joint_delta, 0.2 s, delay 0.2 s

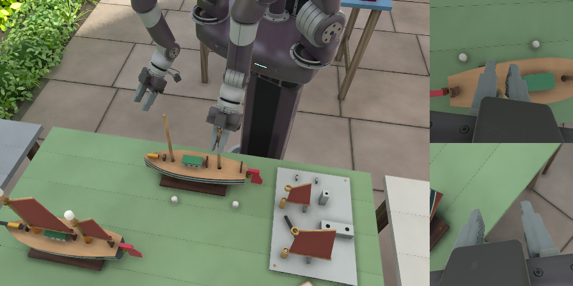R joints 17 24 68 105 0 -56 0, 359 -278 172, 59 -17 -79, -29 -96 -1, 47. L joints -32 11 67 98 46 -33 -5, 398 80 220, 58 10 -81, 18 -98 0, 15. Torso joints 898. Base. Camera 897 430 1028, -50 -36 -79, -58 81 0

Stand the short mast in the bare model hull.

R500492495509500503500500 L504504513484494504503485 T496 B500500500
